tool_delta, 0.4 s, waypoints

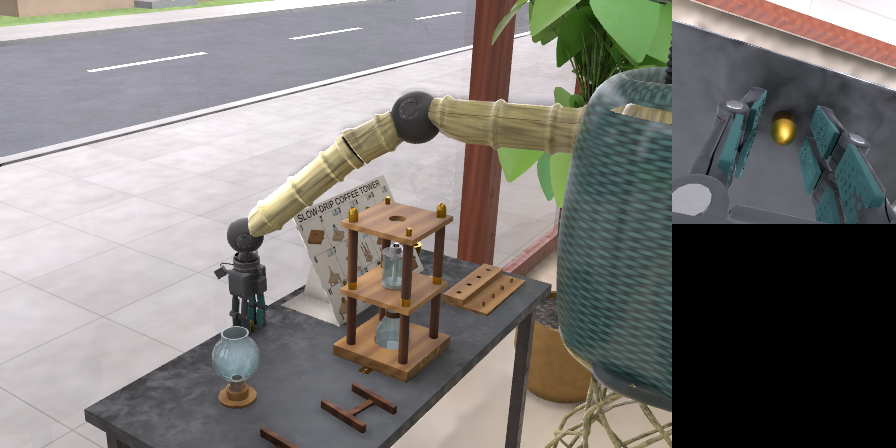R -204 894 1641, 1 100 0, 59 -1 81, 42. Base. Camera 919, 0 36 93, 100 -1 0

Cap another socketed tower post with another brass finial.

R500500504500500500460 B500500500
